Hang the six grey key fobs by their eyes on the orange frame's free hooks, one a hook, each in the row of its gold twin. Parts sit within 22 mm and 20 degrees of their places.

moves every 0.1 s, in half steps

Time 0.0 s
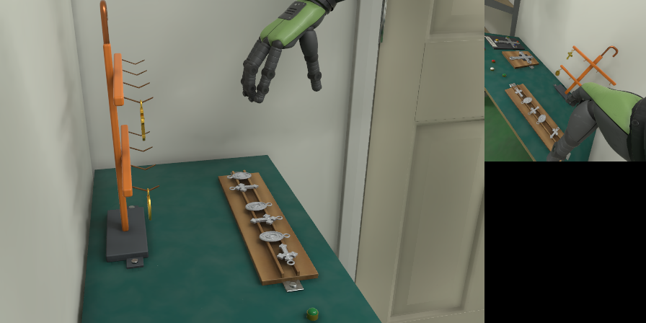C524 R517559459500600500414500449096t515488623i521606624m504606625r487607622e555448506

hold
B500500504
B500500515
B500500530
R500500496 B500500545
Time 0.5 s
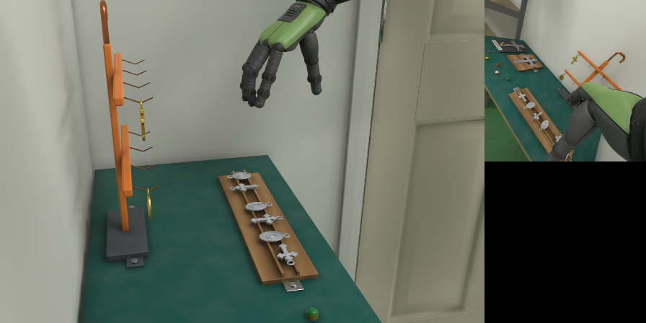C524 R516559451500600500417500444096t515488623i521606624m504606625r487607622e553448501

R500500494 B500500556
B500500565
B500500571
B500500573
R500498498 B500500572
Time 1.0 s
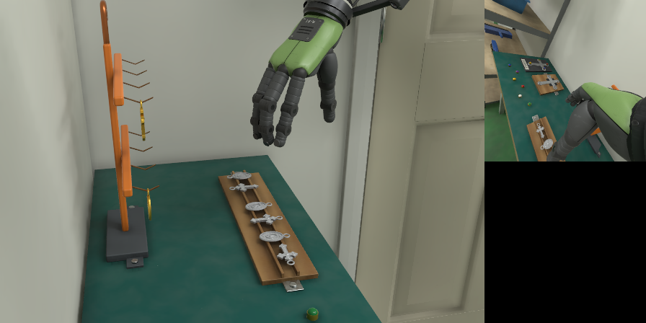C524 R520559412500600500434500425096t515488623i521606624m504606625r487607622e542448471

B500500569
B500500562
B500500553
R501500503 B500500541
R500500504 B500500526
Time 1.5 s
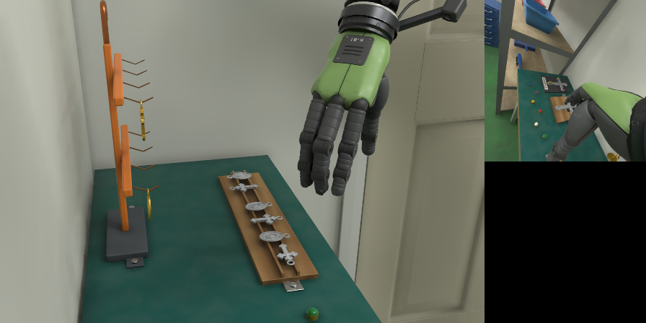C524 R529559383500600500451500413096t515488623i521606624m504606625r487607622e539448444

B500500511
R498500504
hold
hold
hold
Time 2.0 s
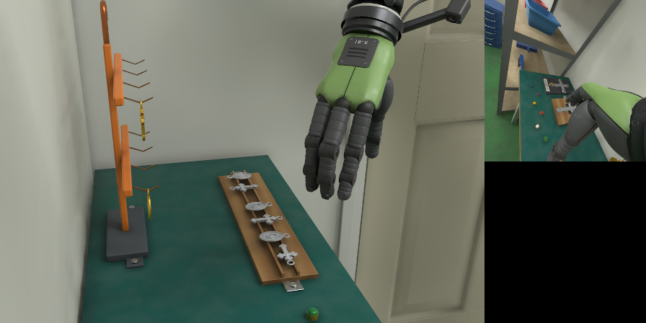C524 R530559383500600500451500413096t515488623i521606624m504606625r487607622e539448442

hold
Rm500499500
Ri498500500m500488501r500494501
Ri496500500m500457488r500467498
Ri495500500m502442464r502438474
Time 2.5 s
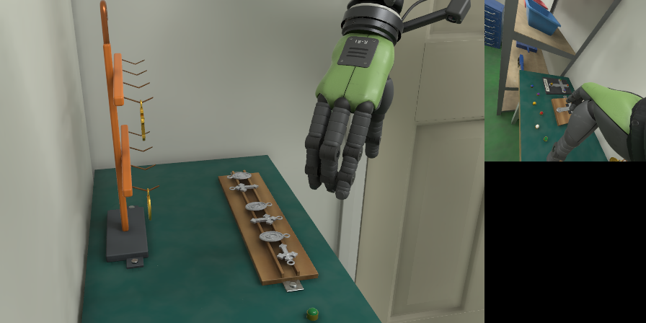C524 R529559383500600500451500413089t515488623i518605624m504578621r487587622e539448442

Ri496500500m502454454r502443453
Rm502478464r504468449
Rr502492471
Rm500498493
Rm500500495r500500495
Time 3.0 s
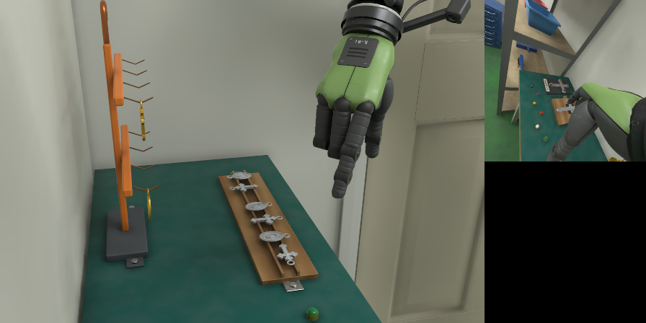C524 R529559383500600500451500413072t515488623i515605624m506543577r490540570e539448442

R497504505501498498500t500507501i500488501
R491510518502492496500t500512501i500483501
R483518534503484493500t500512501i500485501
R477526547503478490500t500513500i500487500
R472530558501474489500t500513500i500486500
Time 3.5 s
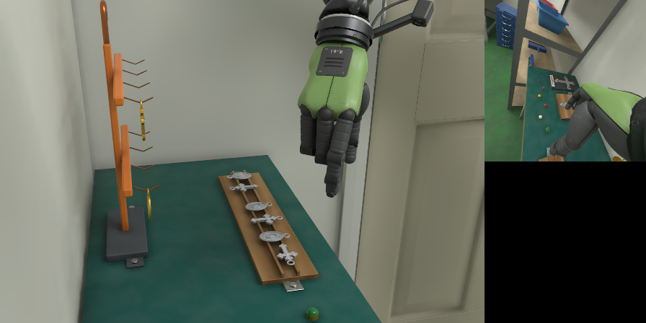C524 R526563391506600502463504407046t515503624i515585625m506544574r490540566e538453452

R470530566500468491500t500513500i500487500
R469530569497466492500t500512500i500488500
R469528574494464495500t500511500i500496500
R472524575492464498500t500510500i500496500
R473520578490466502500t500505500i500493499r500500499
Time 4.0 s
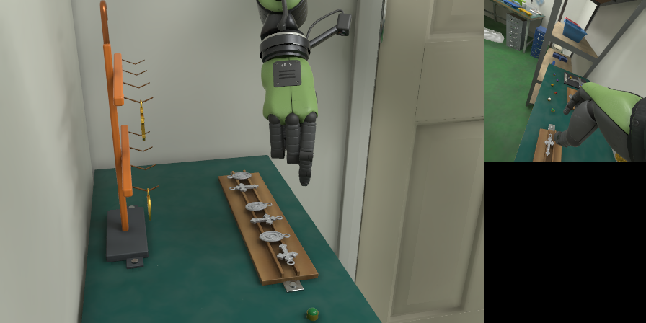C524 R518571410510599500495500400023t515520624i516572625m506544574r490540566e538466470

R472516580491466505500t500499500i500498500r500499500
R473514583489466508500t500504499i500495499r500500499
R476512582488470510500t501519496i501484496m500500498r500500498
R478510576488474512500t500503500i500498500m501500500r500501500
R482506565490478511500i499505501m500500501r500500501
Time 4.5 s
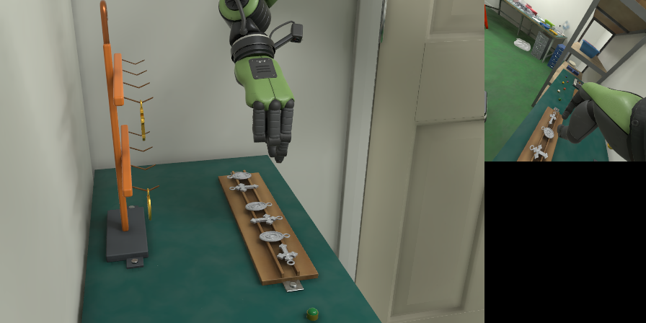C524 R511574429504600491521490403005t516532622i516560623m506544573r490540565e542475482

R487504549493482510500
R491502533497488507500
R496500513498496504500t500498500
R501500503
hold
hold
